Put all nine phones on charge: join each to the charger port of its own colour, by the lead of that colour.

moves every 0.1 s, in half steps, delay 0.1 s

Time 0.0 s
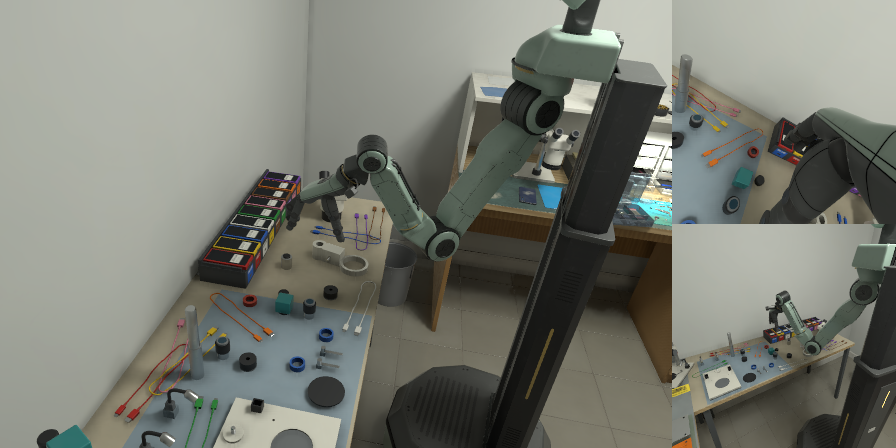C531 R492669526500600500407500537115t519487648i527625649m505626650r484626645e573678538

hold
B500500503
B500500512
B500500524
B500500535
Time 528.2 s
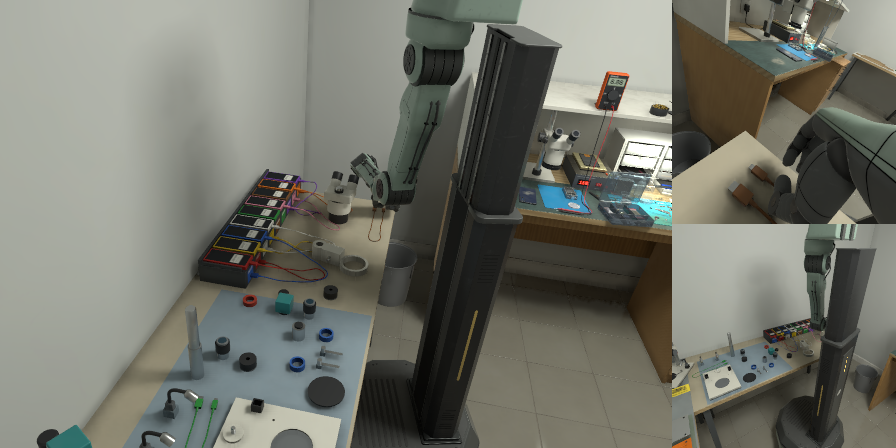C531 R558737682497596526600501507005t522539629i524574630m508552590r487548580e548661579

R500522512502512509500
R498522508501508506500
R500522502499504504500
R500520500
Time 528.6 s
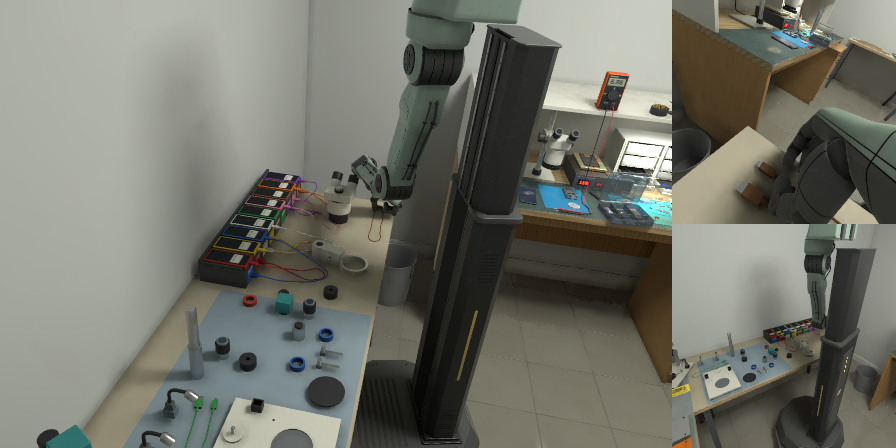C531 R558742684493596527600507501005t522539629i524574630m508552590r487548580e548660584

R500518498
R500510500
hold
hold
Rt500503500i500498501
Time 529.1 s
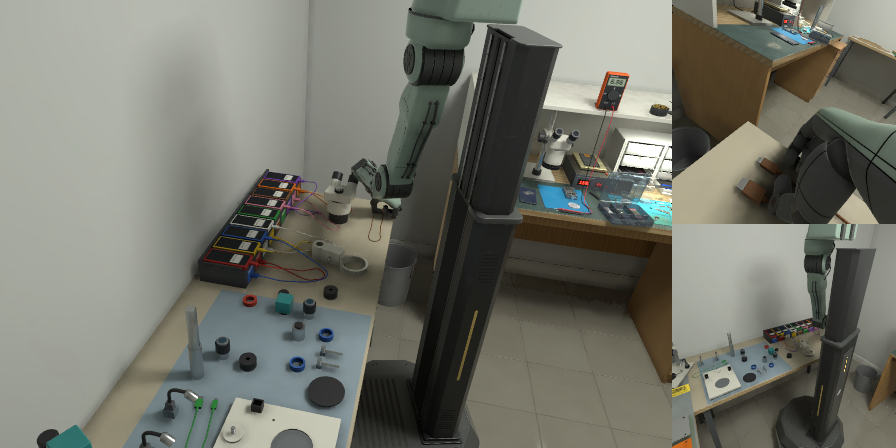C531 R558744683494596527600506501005t522539629i524574630m508552590r487548580e547659584

Rt500504500i500496501
Rt500504500
Rt500503500i500495500
Rt500503500i501495500
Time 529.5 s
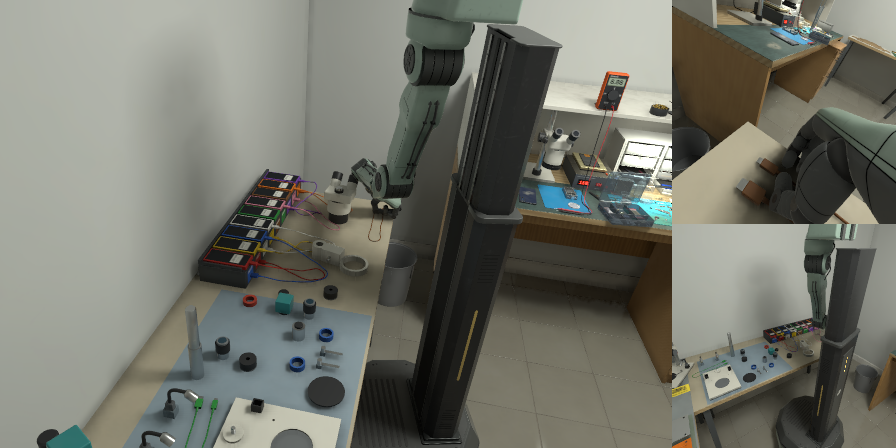C531 R558744683494596527600506501000t522543629i524571631m508552590r487548580e547659584

Rt500503500i501495500
Rt500498500i500496500
Ri500496500
Rt500501499i500500499m500500499
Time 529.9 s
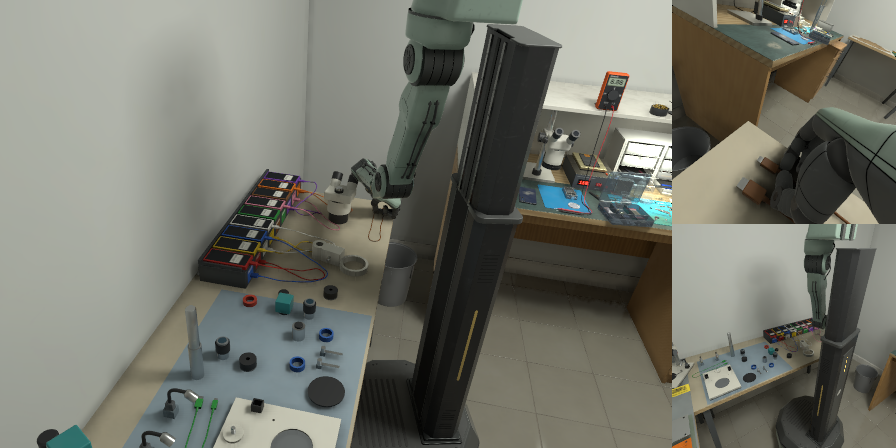C531 R558744684494596527600506501000t522543628i525565630m508552590r487548580e547659585

Rt500505498i500498498m500500497r500501497
Rt501506498i501497498m500500496r500500496
Rt501505499m500500496
Rt500502500i500498500m500500496r500500497
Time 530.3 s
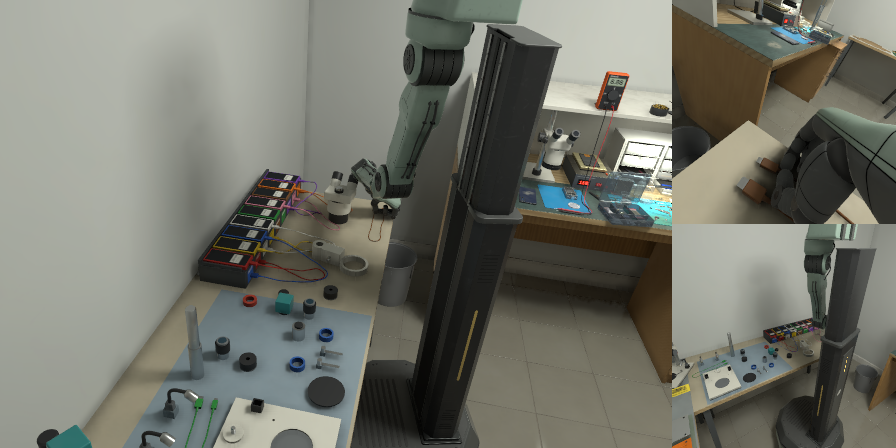C531 R558745683493596527600507501000t522546628i525564629m508552586r487548576e547659584

Rt500501500i500499500m500500496r500500497
Rm500500496r500500497
R500500500t500502500r500501497
hold
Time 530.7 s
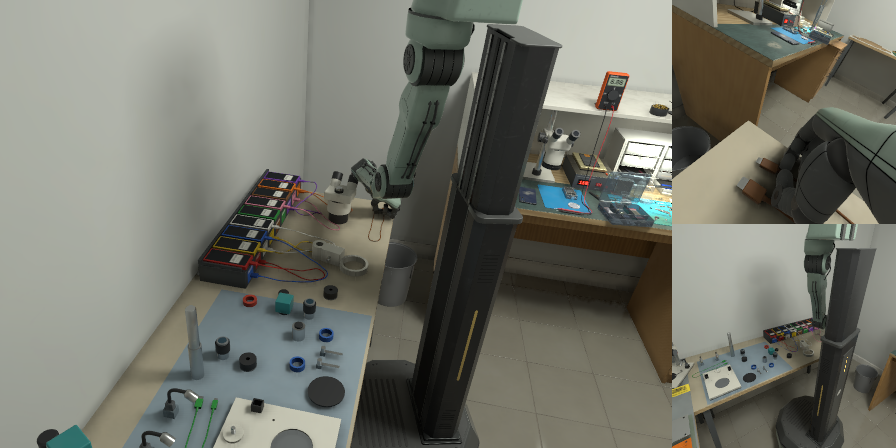C531 R558745683493596527600507501000t522546628i525564630m508553581r487549573e547659584

R500498500
hold
Ri500497499
hold
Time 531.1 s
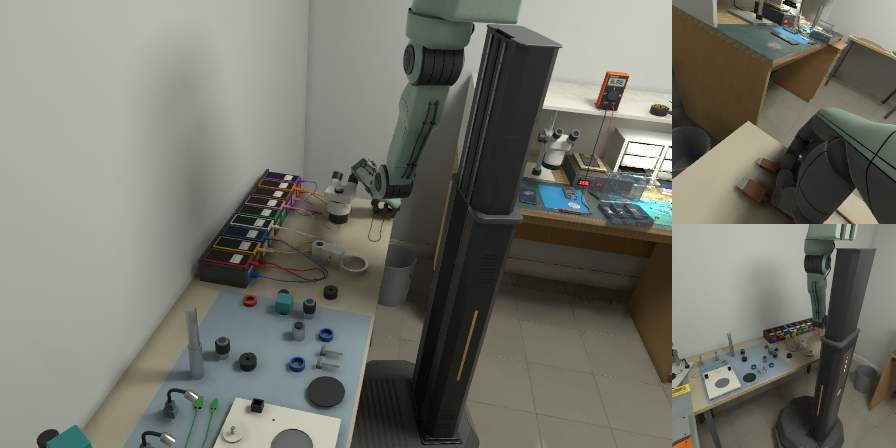C531 R558744683493596527600507501000t522547628i525565630m508552581r487550571e547659584

hold
R500484500t501503498
R500464500502500500500i501497498m500501499r500501499
R500440502504500499500i501496498m500501498
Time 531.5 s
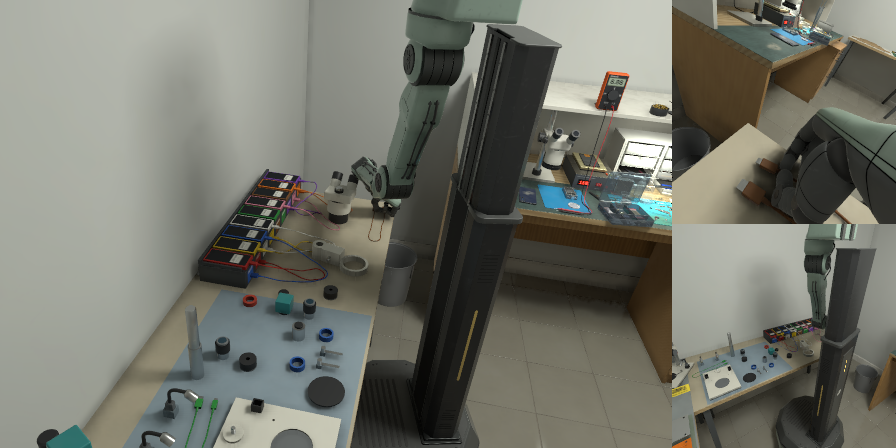C531 R558740684493596528600507501000t522547628i525564630m508553580r487550571e548660583

R497420504506500499500r500501498
R493400507513500498500t501505498i501495497m500500498
R490390508518500500500m500500498r500501498
R487382512523498498500t501506497i501494496m500501498
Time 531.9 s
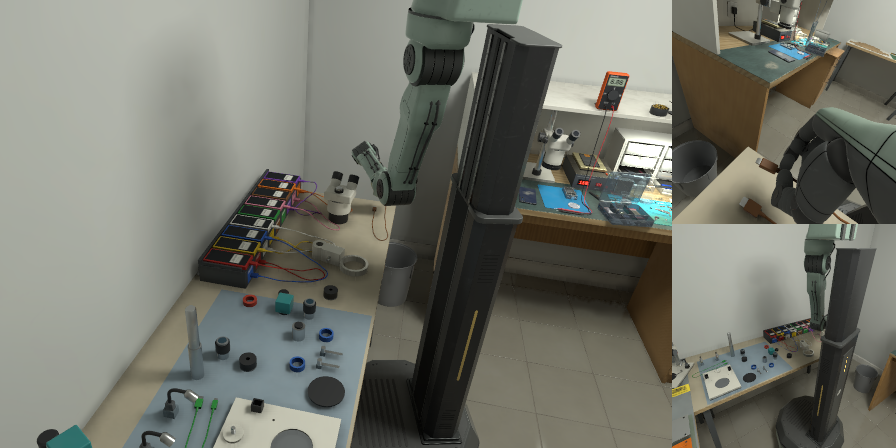C531 R556719685494593536600506502000t522546628i525564630m508553578r487551569e549662576

R487382512525498499500t501507497i501493496
R489382514525500499500t501508496i501492495r500500499
R489382514523500498500m500500499
R487382514523498498500i501493496
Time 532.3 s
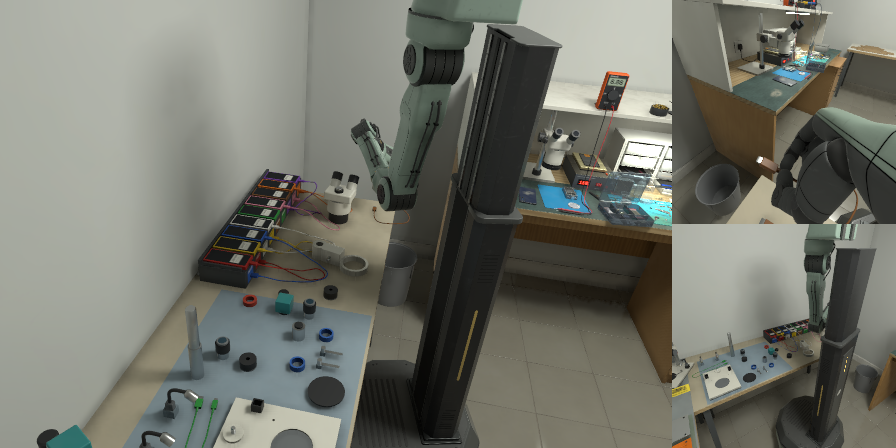C531 R554693689494585552600505503000t522547628i525564630m508554576r487552568e548663573

R489382514525498499500
R489382514525498499500
R489382514523500498500
R487382514523500498500
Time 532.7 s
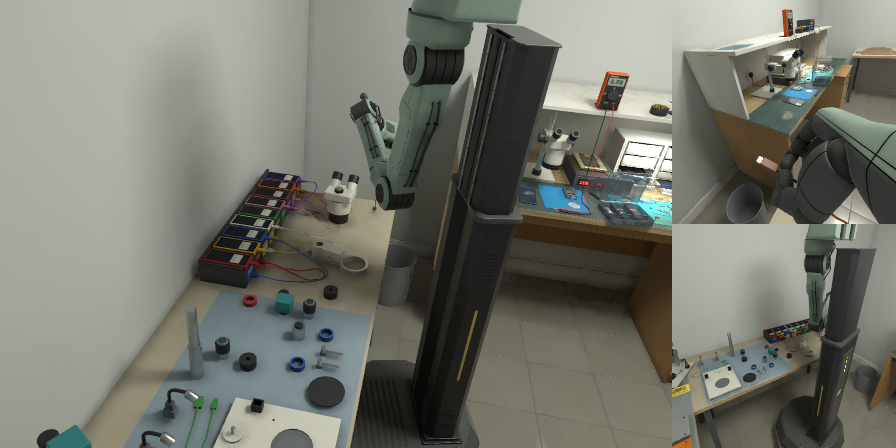C531 R552666692494575566600503505000t522547628i525564630m508554576r487552568e547662575

R489384514525500499500
R489384514525498499500
R489384512523498498500
R489384512523500498500
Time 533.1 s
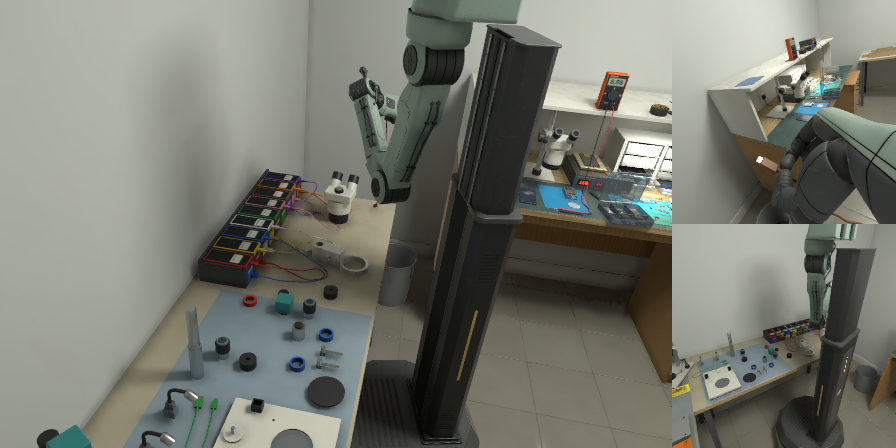C531 R549640695494562578600501506000t522547628i525564630m508554576r487552568e544660582

R489382512521500498500
R492382511516498499500
R494384507512498500500
R497394504508500500500
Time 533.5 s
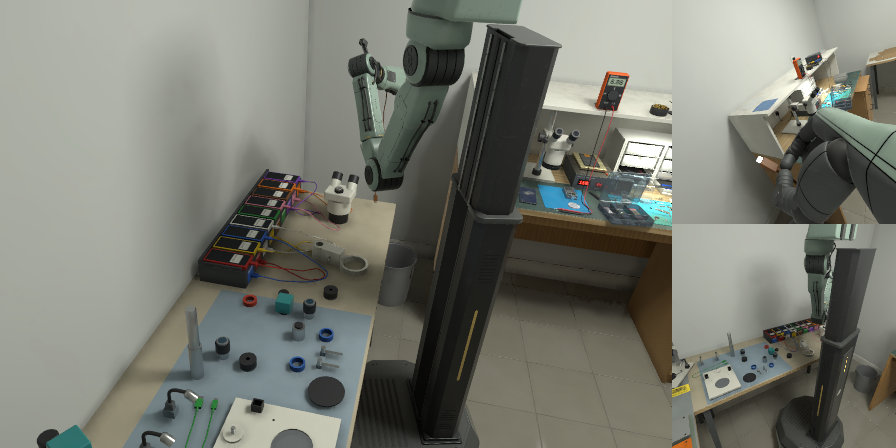C531 R548616697494553585600500507000t522547628i525564630m508554576r487552568e540656590

R498410502
R498434502
R500458500
R500478500t501505497i501495497
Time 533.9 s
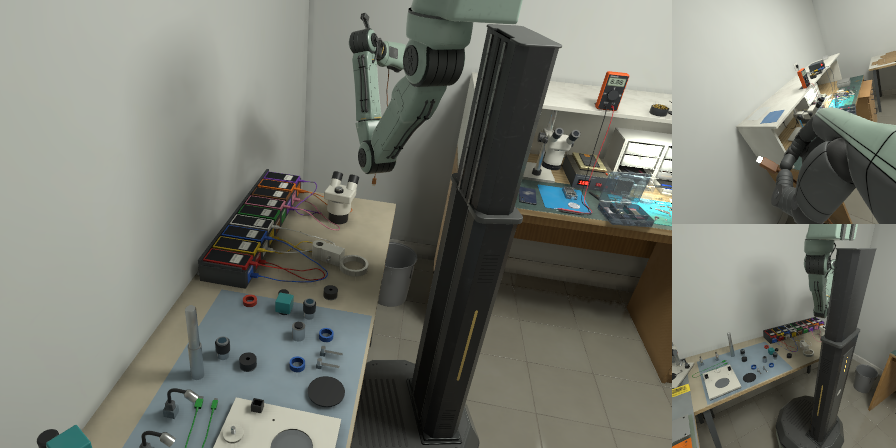C531 R547598698494550586600499507000t522547628i525564630m508554576r487552568e534647604

Rt501503498i501497498
Rm500500501
Rr500500501
hold
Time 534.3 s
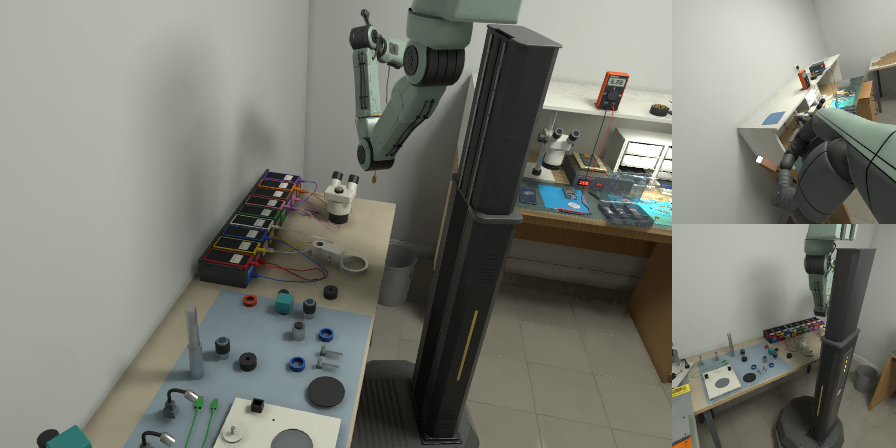C531 R547597698495550586600499507000t523546628i525564630m508554576r487552568e534647605

hold
hold
hold
hold
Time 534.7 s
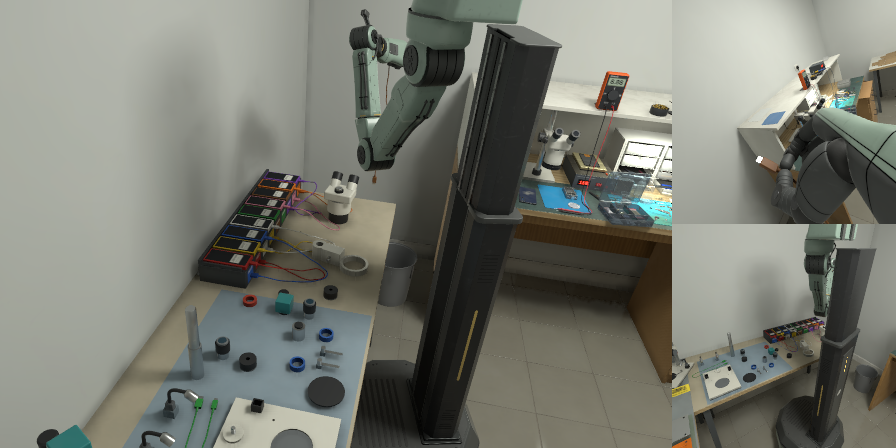C531 R547597698495550586600499507000t523546628i525564630m508554577r487552568e534647605

hold
hold
R498500502
R493500503
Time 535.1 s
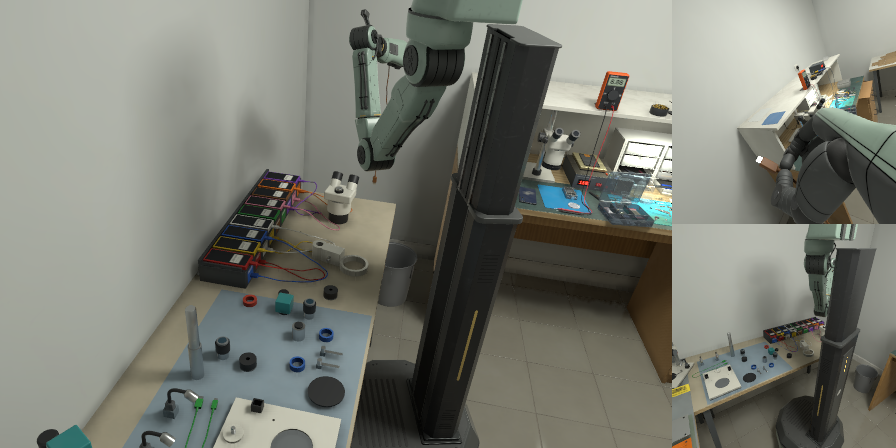C531 R547597698495550586600499507000t523546628i525564630m508554577r487552568e534647605

R487500505502498500500m500499501r500499501
R480500510504496501500
R471500514504494501500
R463500519506494501500
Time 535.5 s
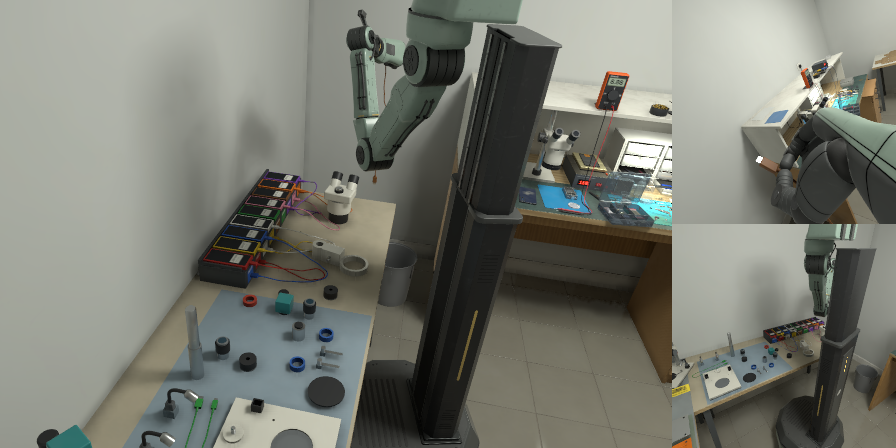C531 R542597700492548587600500509000t523546628i525564630m508553577r487551569e533647605

R452500523506492501500
R444500525506490501500
R434500525508490502500
R425500526510490502500
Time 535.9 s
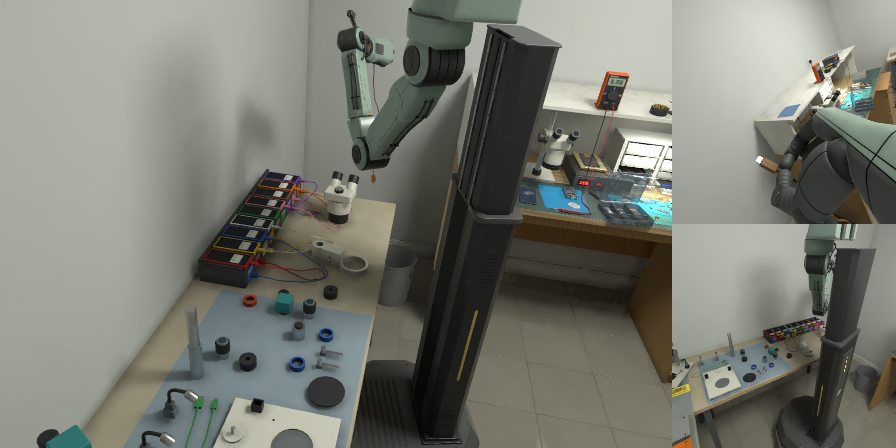C531 R530597706486544589599500516000t523546628i525564630m508553577r487551569e529646604

R416500520510488502500
R408500512510488502500t500504498i500496498
R403500505510488502500t500504499i500497499r500501499
R401500496508488502500
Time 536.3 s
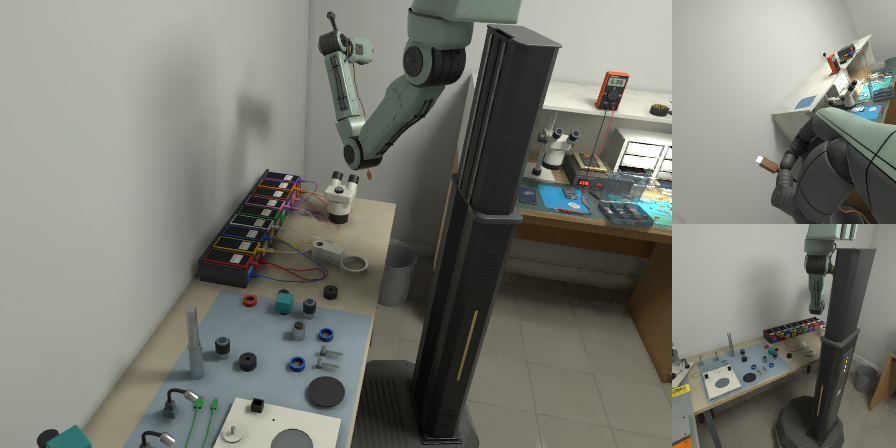C531 R509597710478537590597500524000t522547628i525564630m508553577r487551569e522645602

R399500484507490504500
R399502473505492503500
R400502461506492501500i501496498r500499501
R402500450504494501500
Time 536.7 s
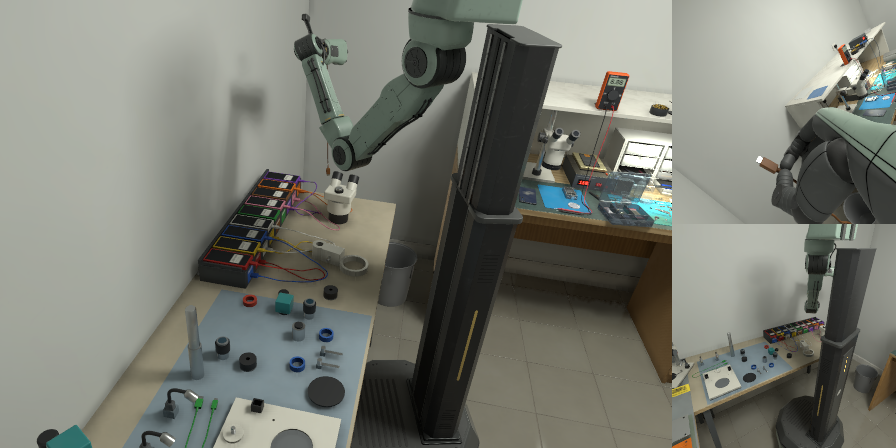C531 R487597704472533590595500530000t522547629i525564631m508553577r487551569e513644597

R406500438502496500500
R406500428502496500500t501504498
R410500421
R413500415498498500500i501495498r500501499
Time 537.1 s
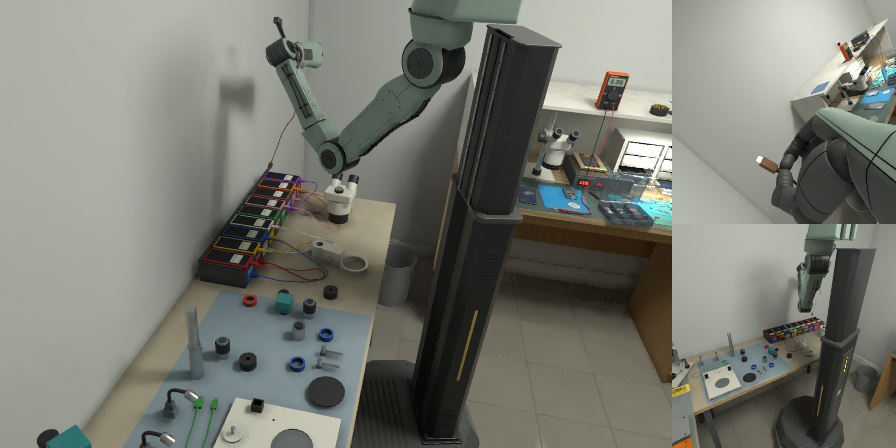C531 R466597688470531590595500532000t522547629i525564631m508553577r487551569e504643588

R417500414494500499500t501505497i501494497m500501499
R421498415492500498500t501506497
R428500420493498496500t501508496i501493496r500500499
R435500426491500496500i501492496m500500499
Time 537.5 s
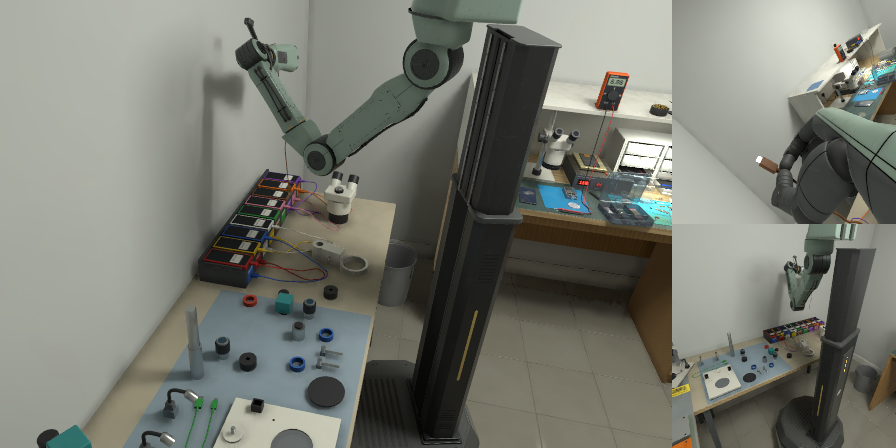C531 R448597669470535589595499532000t522547629i525564631m508554577r487551568e493640580

R444500434490500498500t501509495i501492495
R449498441490500498500
R457498449491500496500t501508496i501493496
R464498456491498496500i502492495
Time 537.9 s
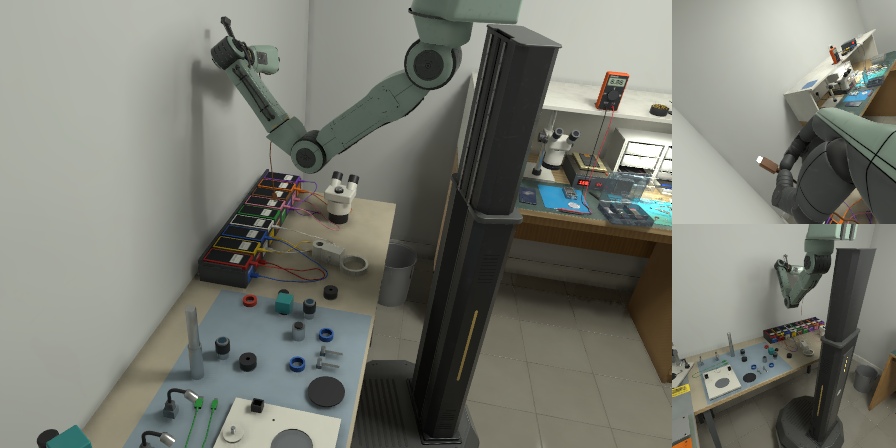C531 R437597656471542586595499532000t522547629i525564631m508554576r487551568e485634574

R473500464490498498500i501493496
R480500469490500498500t501505497i501495497
R486500477493500496500t501504498i501496498
R493498484495500497500m500500501r500500501
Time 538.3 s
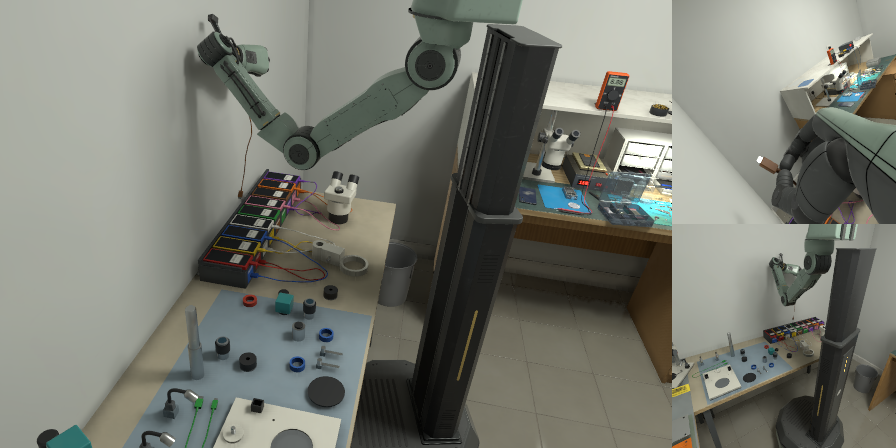C531 R432597648472548583595499532000t522547629i525564631m508554576r487551568e481631571

R496500491494500499500
hold
hold
R500498500
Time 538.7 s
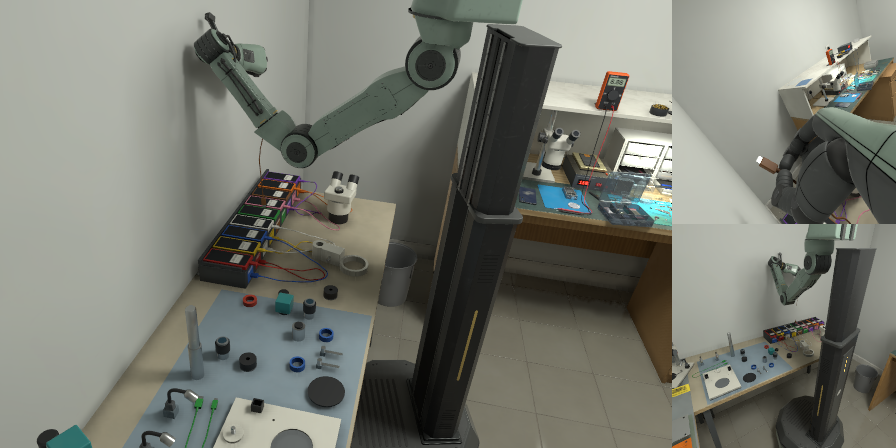C531 R431598647473550582595500532000t522547629i525564631m508554577r487551569e480630571

hold
hold
hold
R500500500
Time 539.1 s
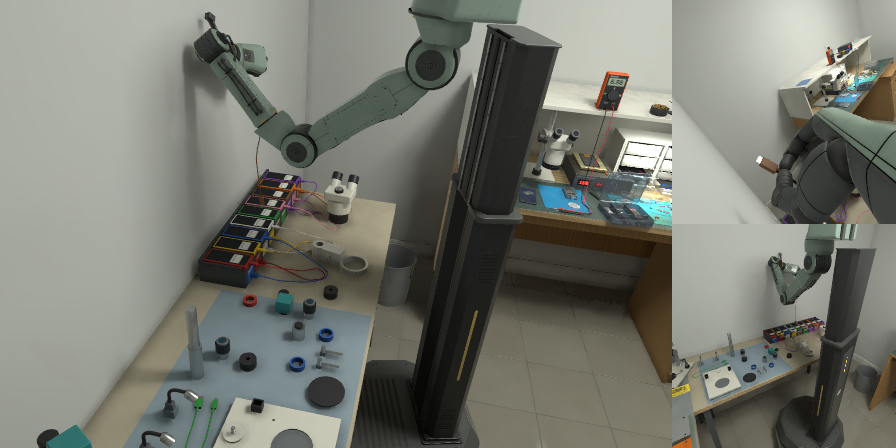C531 R431597647472550582595500532000t522547629i525564631m508554577r487551569e480630571

hold
hold
hold
R502520500
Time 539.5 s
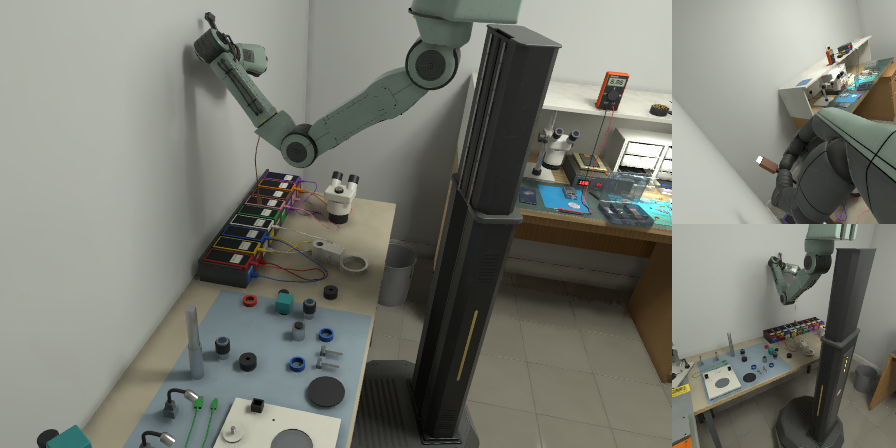C531 R431598647472550582595500532000t522547629i525564631m508554577r487551569e480630571

R503542505
R512560523
R522572543
R531578559
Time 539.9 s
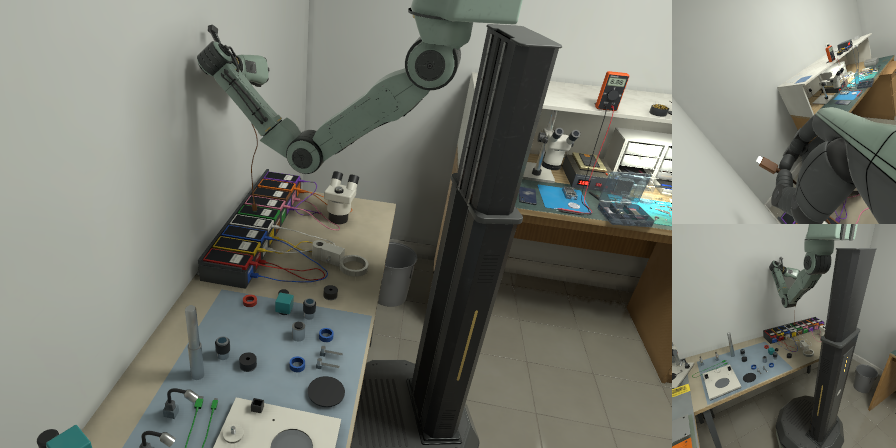C531 R434610652473550582595499532000t522547629i525564631m508554577r487551569e487636572

R536576564t500505497m500500501
R541576559496498499500t501506497i501495497
R547576550495496497500t501507497i501494497m500500499r500500499
R558574538489492496500t501507496i501493496
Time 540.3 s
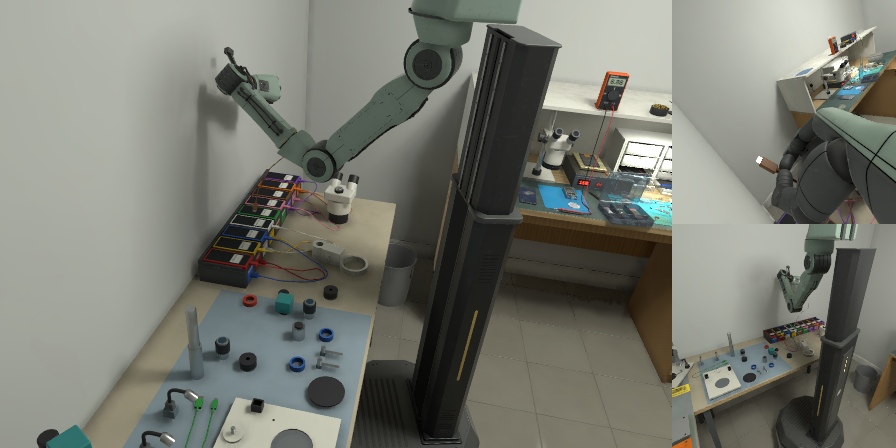C531 R443627665472552580594499533000t522547629i526564631m508554577r487551569e498644576

R566574526485490495500t501508496
R574572519483490493500t501509495i501491495
R574572515482488490500t501508496i501492496
R571574514480486490500t502509495i502491495
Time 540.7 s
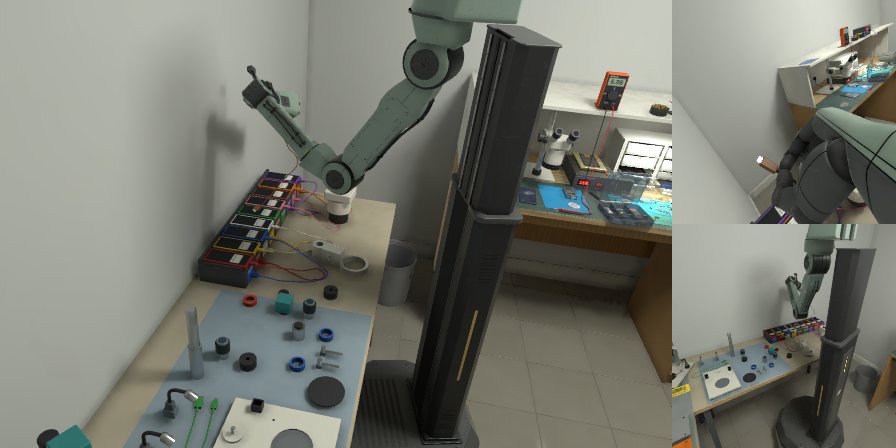C531 R458644670469564570591499542000t522547629i525564631m508554576r487551568e513653575

R565578519480484490500
R556582528482480488500
R546582534482476486500t501509496i501492495
R535582538482474486500t501510495
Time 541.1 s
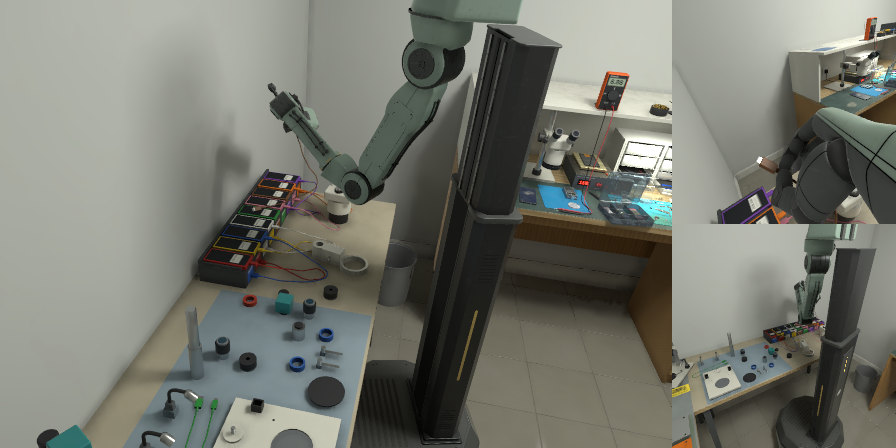C531 R470663675465576555583498555000t522547629i526564632m508554576r487551568e526659574

R527580540483472484500i501491495
R523580539483470484500
R522580541484470487500
R516578540486470487500
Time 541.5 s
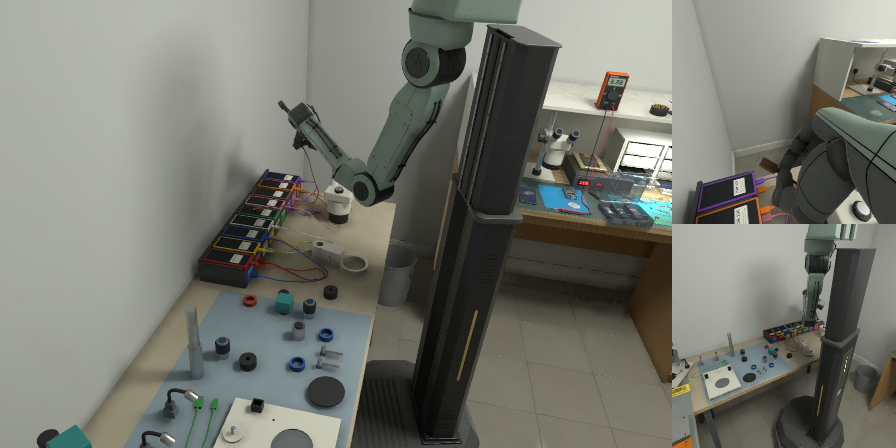C531 R476681683464586536569498573000t522547629i525564632m508554576r487551568e532660576

R509574537487470485500
R497570534489468485500
R485568534493468486500
R476564530495468487500
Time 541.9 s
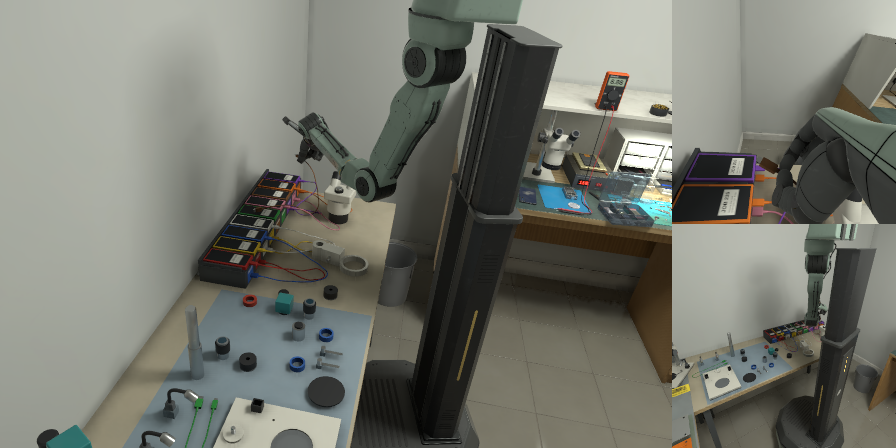C531 R476698690467592520549499587000t522547629i525564632m508554576r487551568e533658581

R470562527494466489500
R466558528494466489500
R460558525496468489500
R455554519497478493500
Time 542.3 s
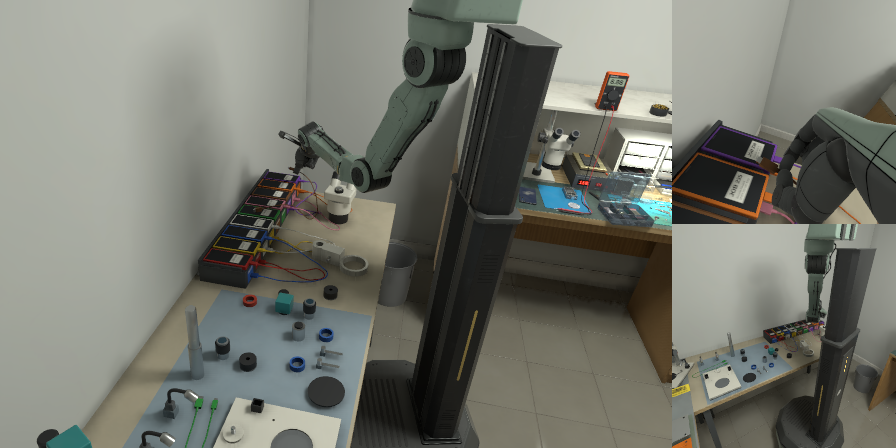C531 R469712696472596507525500597000t522547629i525564632m508554576r487551568e529654589

R454548515499486496500
R457542512
R462538509
R477532503
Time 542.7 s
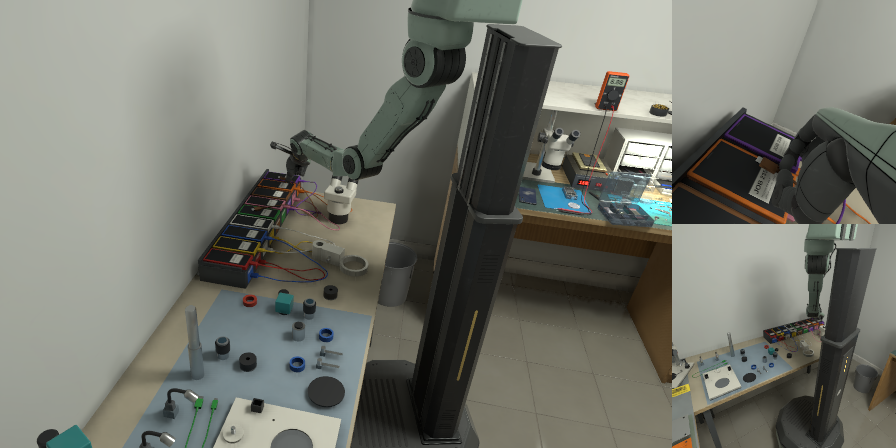C531 R460722698474596505519501598000t522547629i525564632m508554576r487551568e522648597

R490524500
R498512500
Rt501509496
R500504498t502509495
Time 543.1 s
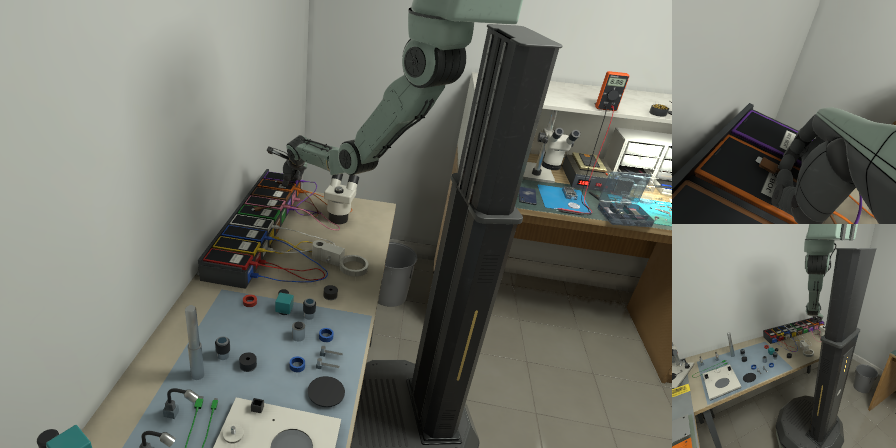C531 R459725698474596505519500598000t522547629i525564632m508554576r487551568e520647598

hold
hold
R500490498
R503480495
R514478480500500498500t501508496i501492495
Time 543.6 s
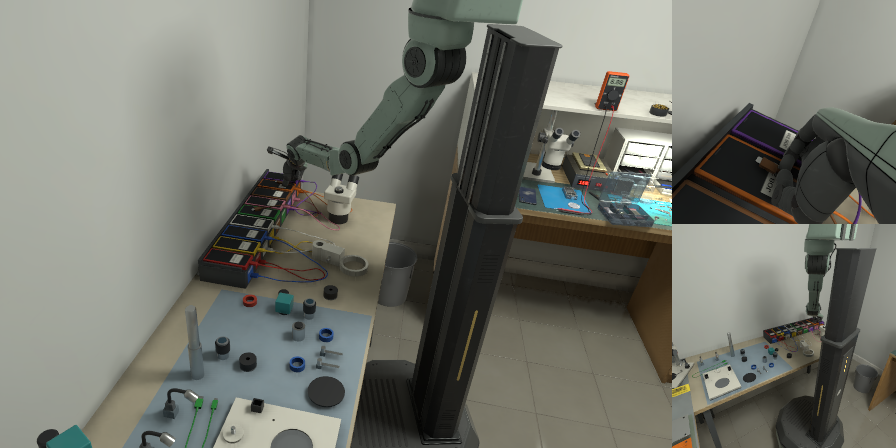C531 R459724698474596505520500598000t522547629i525564632m508554576r487551568e521648596

R528488461499500496500t501506497i501495497
R539496449499500496500t501505497
R542498445499500496500t501506497i501494497
R542502443499500494500t501507496i501493496
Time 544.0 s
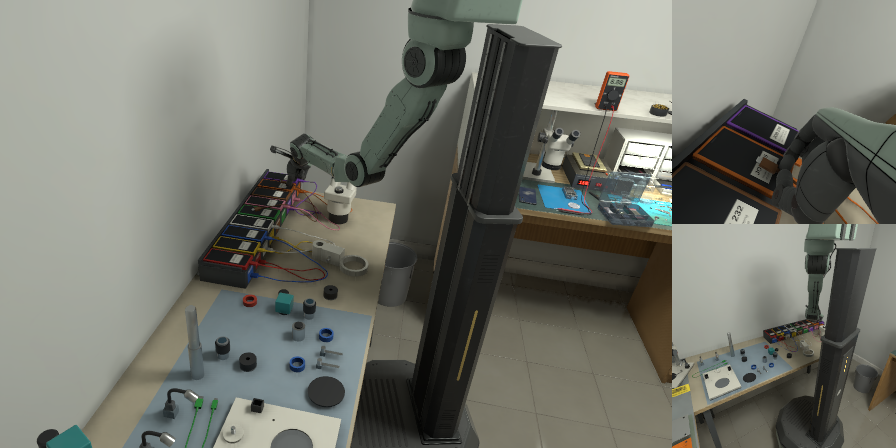C531 R466722689476597505520500598000t522547629i525564632m508554576r487551568e529656585

R542502443499502494500t501508496
R542502443499502494500t502509496i502492495
R539504447497500493500t502510495i502491494
R526516462
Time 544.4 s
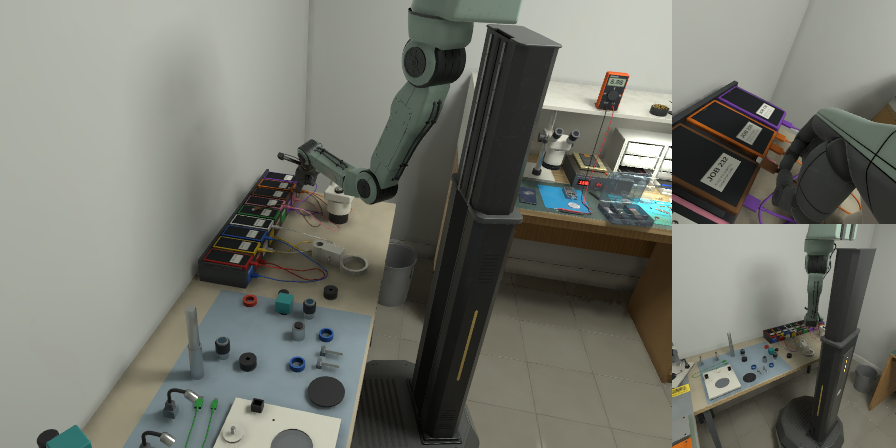C531 R476722677481598505521499598000t522547629i525564632m508554576r487551568e537661574

R508528481
R497532493t501508495i501492495
R494526499t501506497i501494497
R498514502t501505497i501495497
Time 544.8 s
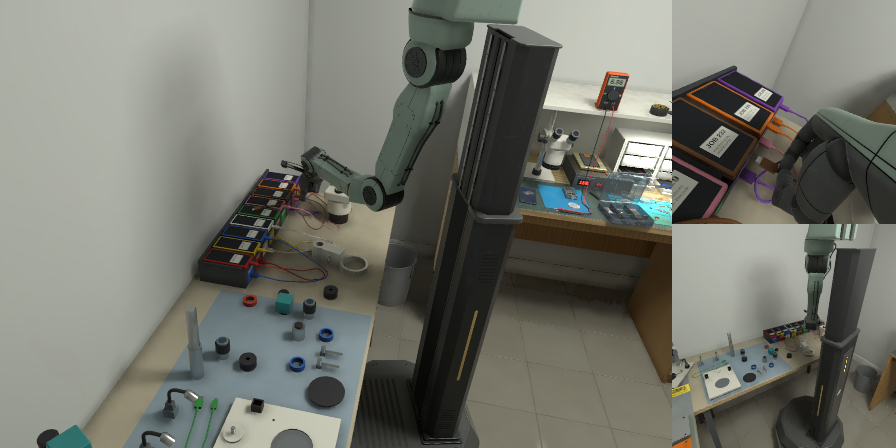C531 R477728673482598504520500598000t522547629i525564632m508554576r487551568e537662572

R500502500m500500501r500500501
hold
hold
R496498501499500496500
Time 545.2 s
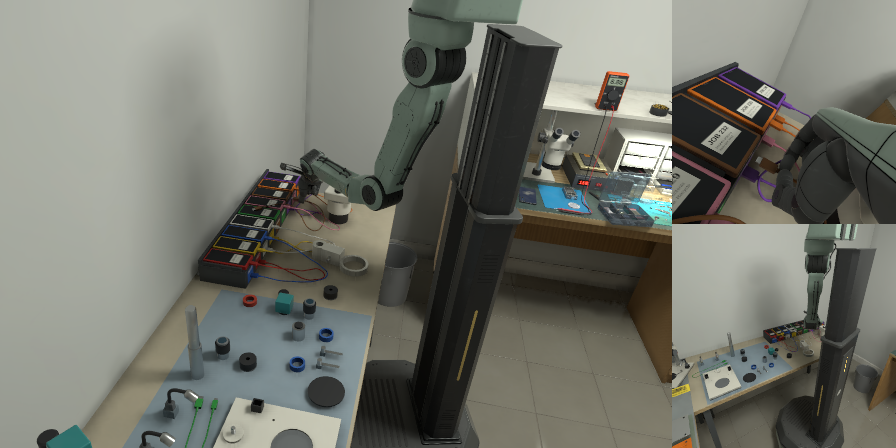C531 R477728673482598504520500598000t522547629i525564632m508554577r487551569e537662572

R489494502500500492500
R487494502
R489498502
R491500502
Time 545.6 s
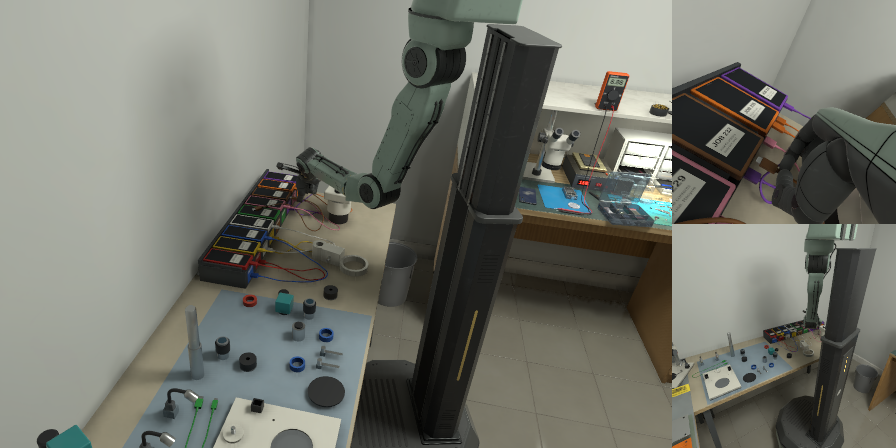C531 R475728673485599504520499598000t522547629i525564632m508554577r487551569e535661574

R491500502
hold
hold
R492498500t501507497i501494497m500500501
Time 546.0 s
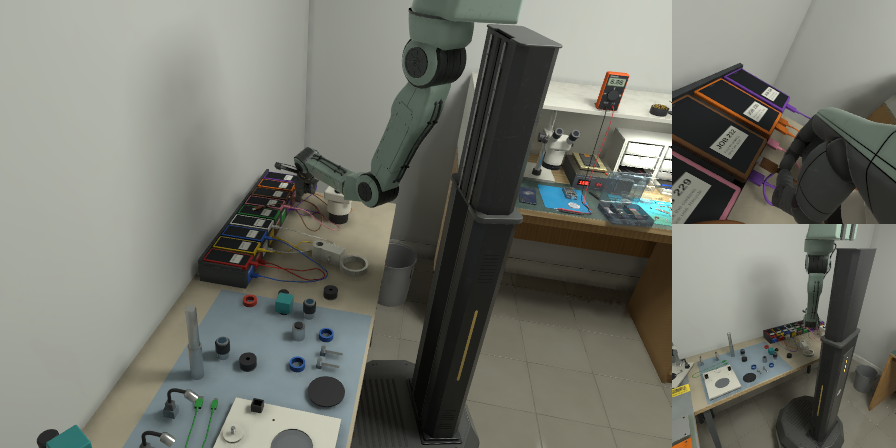C531 R474728674485599503520500598000t522547629i525564632m508554577r487551569e534661575

R485498501t502509495i502492495
R481498502t502510495i502490494m500500499r500500499
R481496502t503511494i502489493
R483496503t503512493i502488492
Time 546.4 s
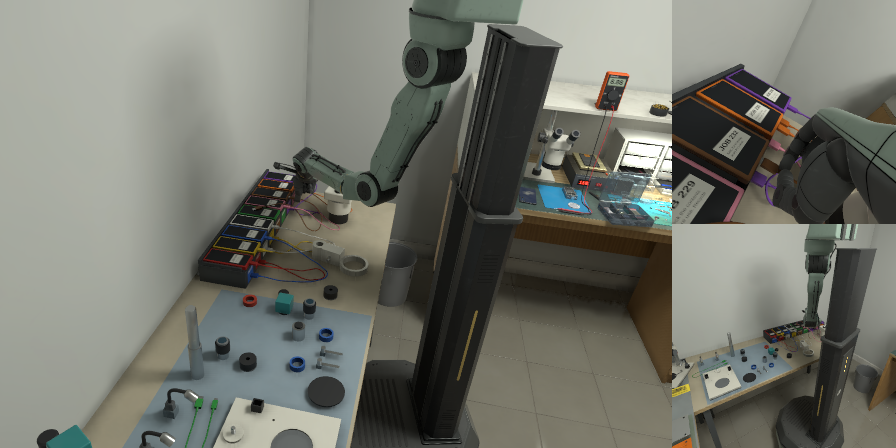C531 R473728674486599503521500598000t521547629i525564632m508554577r487551568e533660576

hold
hold
Rt501513493
R482496500t501513493
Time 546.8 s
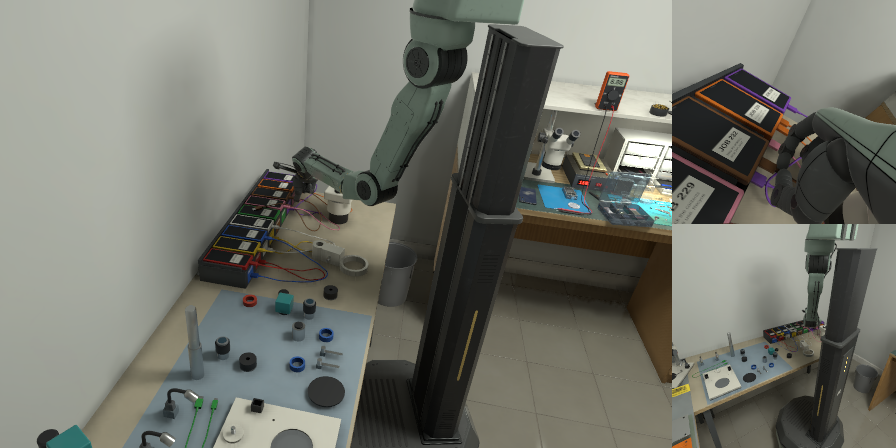C531 R474728674486599503522500598000t523547629i530564632m508554576r487551568e533660576

R486498499t500508495i497492494m500499503r500499502
R492498498t499499498i495501497m500500507r500497507
R498500498t500493499i496508498m500499512r500499509
R504502499t501491500i498510499m500499509r500500508
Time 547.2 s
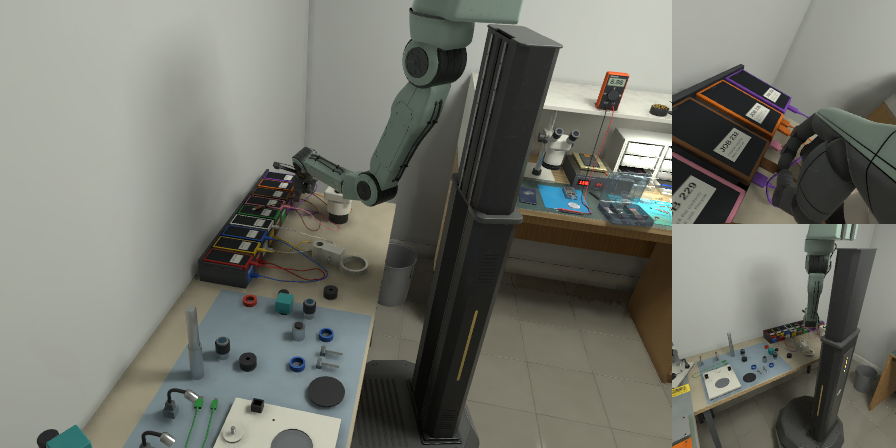C531 R473728674485599504521500598000t522547628i526565630m508553581r487549572e533660575

Ri498509501m500500506r500499506
R504496499t500497501i499503501r500499503
R506484499
R511470498
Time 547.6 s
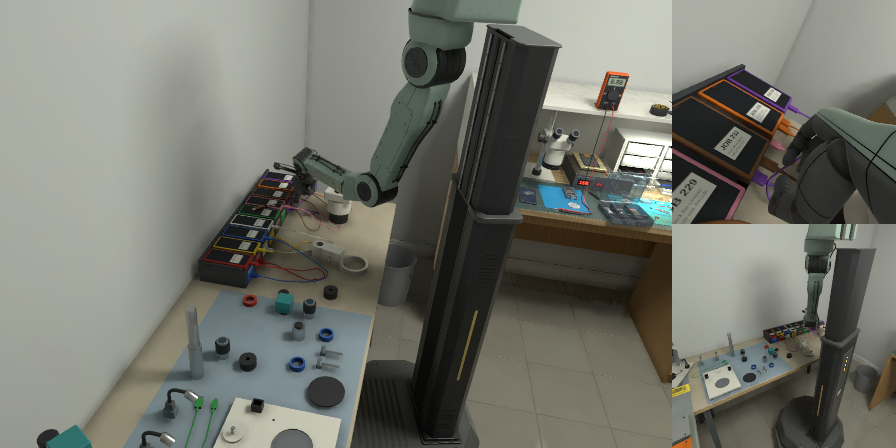C531 R474727673485599503520500598006t522538629i524575631m508553589r487548580e534661575

R520460492500496500500
R524460484500490502500
R504472482499478506500
R480488480496470507500
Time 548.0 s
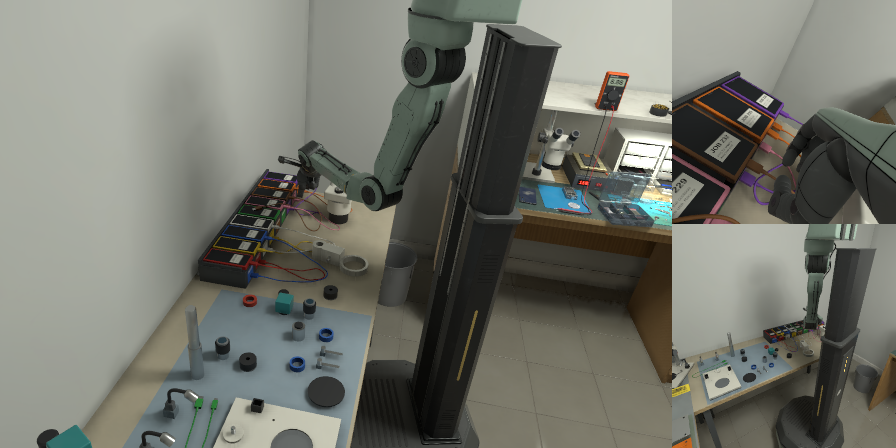C531 R477719671484599503515500599006t522538629i524574631m508553589r487548580e539662570

R465494481496466507500
R461496480498464508500
R464494478498464510500
R466494479498466510500
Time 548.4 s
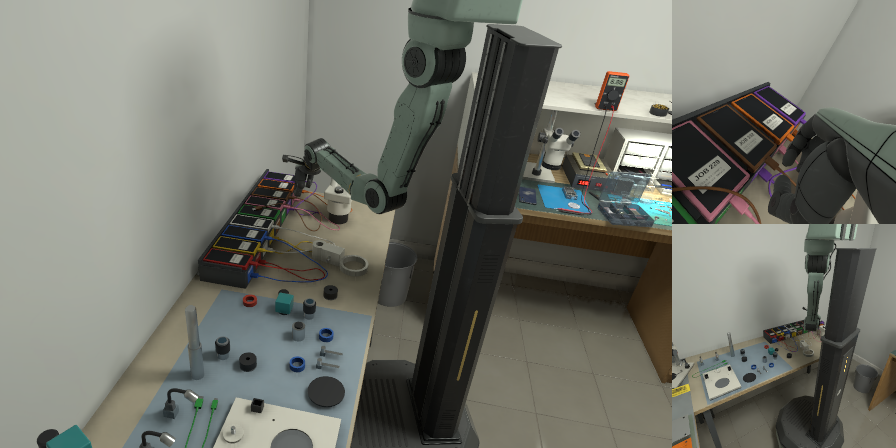C531 R470718666479598496488502599006t522538629i524574631m508553589r487548580e540663570

R464492478498466510500
R464494478496464509500
R461494480496464509500
R456496477498466510500
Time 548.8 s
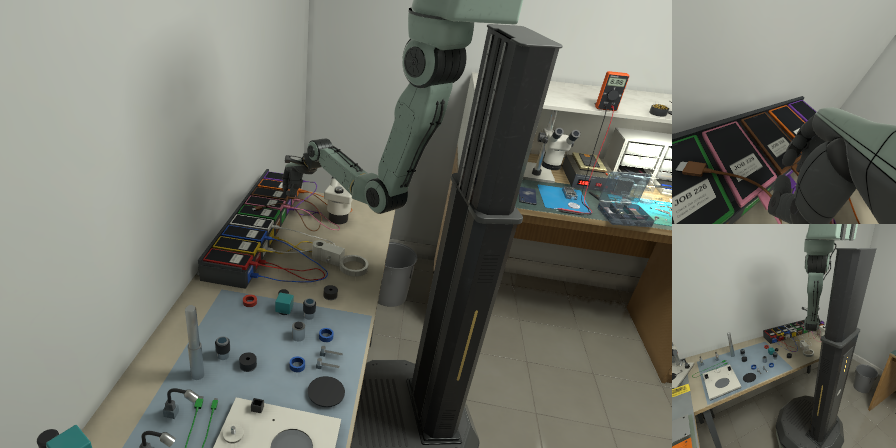C531 R461716661474596488462502592006t522538629i524574631m508553589r487548580e540662572

R445502468498470508500
R438506463499474506500
R447508469499484504500
R464508478
